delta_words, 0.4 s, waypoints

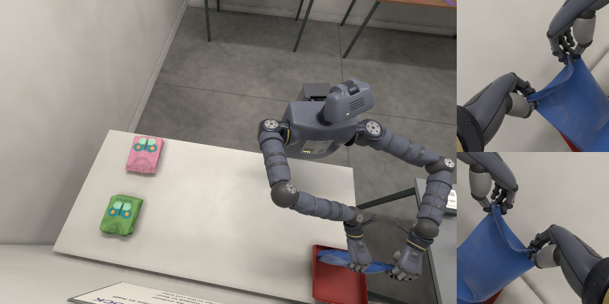R 530 980 -58, 2 90 -44, 20 -43 -88, 0, tips 16 44 123, 21 57 125, 4 57 125, -13 53 122, -27 55 110. L 667 981 -82, -16 90 -40, 49 43 76, 0, tips 16 -43 122, 21 -57 125, 4 -58 124, -12 -55 122, -28 -56 109. Base. Camera 1298, 0 91 42, 100 -1 0

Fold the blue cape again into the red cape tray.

R left 3 down 17 near 17 tipaway 0t501508497i499492497m500498499r500502500l500500500 L left 2 down 17 near 17 tipnear 1t500495498i500506498m500501500r500499500 B500500500
